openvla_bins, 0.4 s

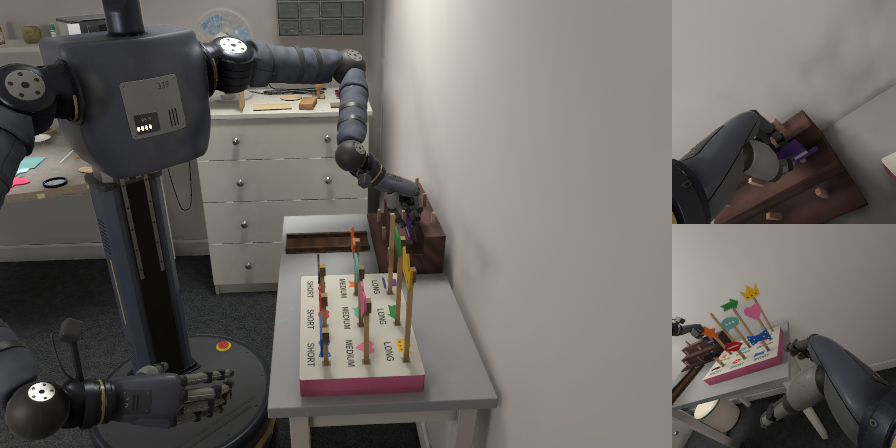R -224 234 844, 30 2 95, 95 5 -30, 96, tips 15 -12 123, 21 106 124, 4 106 125, -13 107 122, -28 104 102. L 178 -6 1316, 21 86 46, -98 21 6, 5, tips 15 -32 124, 16 -61 125, 6 -44 74, -10 -40 66, -22 -39 60. Base. Camera 719, -1 -89 -46

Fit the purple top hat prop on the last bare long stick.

128 128 128 128 128 128 255 128 128 128 128 128 128 128 128 128 128 128 128 128 128 128 128 128 128 128 128 128 0 128 124 128 128 132 128 128 128 128 128 128 128 128 128 128 128 128 128
